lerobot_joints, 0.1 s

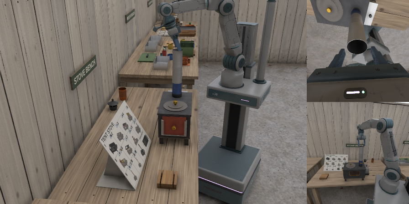R joints 15 16 -28 83 10 103 8, 400 -228 1180, -22 26 -94, -77 -64 1, 70. Torso joints 486. Base. Camera 1874 557 1625, -76 -49 -43, -54 84 -2
{"j1.pos": 14.8, "j2.pos": 15.8, "j3.pos": -27.7, "j4.pos": 82.6, "j5.pos": 9.8, "j6.pos": 103.1, "j7.pos": 8.0, "grip.pos": 64, "t1.pos": 486.1, "forward.pos": 0.0, "left.pos": 0.0, "turn_left.pos": 0.0}

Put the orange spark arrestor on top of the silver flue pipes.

{"j1.pos": 17.1, "j2.pos": 17.9, "j3.pos": -28.4, "j4.pos": 76.4, "j5.pos": 10.2, "j6.pos": 106.9, "j7.pos": 6.3, "grip.pos": 64, "t1.pos": 486.0, "forward.pos": 0.1, "left.pos": 0.0, "turn_left.pos": 0.0}
